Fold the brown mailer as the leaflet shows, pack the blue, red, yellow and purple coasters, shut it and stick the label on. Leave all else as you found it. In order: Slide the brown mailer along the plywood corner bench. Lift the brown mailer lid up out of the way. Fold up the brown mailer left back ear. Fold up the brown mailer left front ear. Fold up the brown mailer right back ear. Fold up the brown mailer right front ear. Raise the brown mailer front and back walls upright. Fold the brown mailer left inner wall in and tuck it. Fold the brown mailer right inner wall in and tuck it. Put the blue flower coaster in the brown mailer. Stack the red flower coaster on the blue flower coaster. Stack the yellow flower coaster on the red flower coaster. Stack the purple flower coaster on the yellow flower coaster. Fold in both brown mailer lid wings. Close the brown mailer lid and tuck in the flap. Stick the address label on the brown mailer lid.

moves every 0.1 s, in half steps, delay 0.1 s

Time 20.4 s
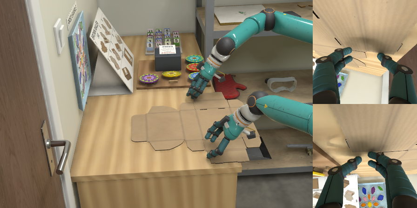C529 R528695628443582496505499400014t500484646i512515647m488515646e614637682 L536692529444579524488522403059t500539646i512462646m488462646e615635458

R518490487499498496500 L486492498509500496500t500504500
R535466466498496494500 L470472497516502498500
R553460444492494493500e504474499 L458466497526504501500t500501500
R573476431490492490500i500498499 L453476498536504501500t500498500
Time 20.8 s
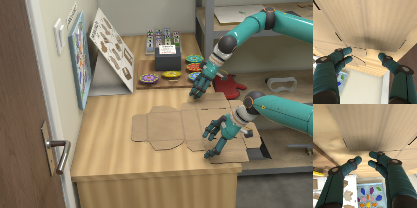C529 R533690622446584494506497400016t500484646i512519648m488515646e614634682 L532689529445578531487529405063t500542645i512462646m488462646e615635457

R583490427489492488500i500496498 L448484497541504501500
R585494423487492490500 L446490496541506501500t500498500
R585494423487492490500 L446490496541506501500
R583494421487492490500 L446490496542506503500
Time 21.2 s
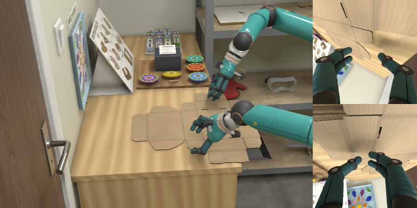C529 R551688606453586483512487402014t500484646i512516647m488515646e614633681 L521685528447565555484556419061t500540645i512462646m488462646e614645457

R580502424487492490500e483498478 L448490497542506503500
R574512426490494490500e478500474 L448492497541504504500
R560528437492496493500e474510469 L454496500535504503500
R542540450 L464502502528504501500
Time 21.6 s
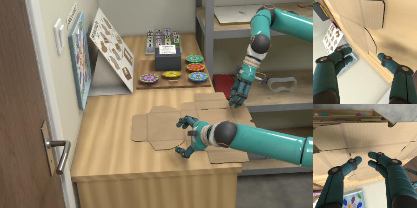C529 R568689588459588474515478404014t500484646i512515646m488515646e609634676 L509683528448543574480578440060t500540645i512462646m488462646e610659464

R525542471499498498500 L477508510518502501500
R510536487 L489514516508500501500
R505526496 L495512526
R502518499 L498508537501500502500e492500513
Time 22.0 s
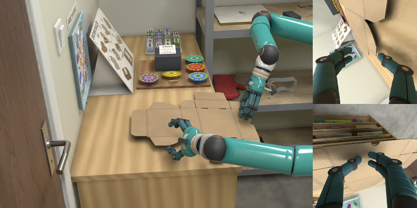C529 R573696583460588472516477404014t500484646i512515646m488515646e606637672 L505684529449534579479584450060t500540645i512462646m488462646e608664469

L499504548
L496500551
L497494545
R497496500 L498486534
